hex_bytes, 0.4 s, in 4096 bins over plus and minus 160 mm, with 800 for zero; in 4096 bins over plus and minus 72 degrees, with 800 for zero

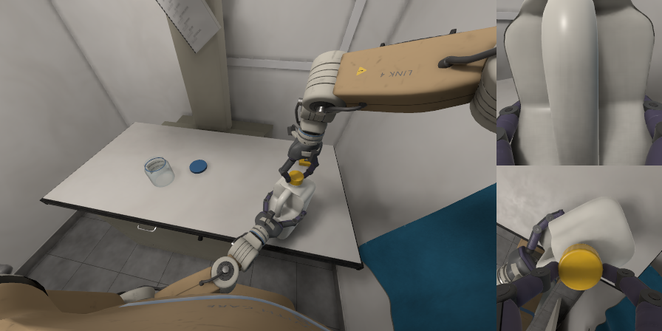R 150 399 327, 0 100 -1, 95 0 30, 39, tips 0 -27 145, 0 29 146. L 139 536 317, 65 9 75, 76 -1 -65, 113, tips 0 68 146, 0 -61 148. Camera 1474, 0 73 69, 100 0 0

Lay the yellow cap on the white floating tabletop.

8008017FC7FB804651CE98008008008008008008008008008008008003AB800800800800800800
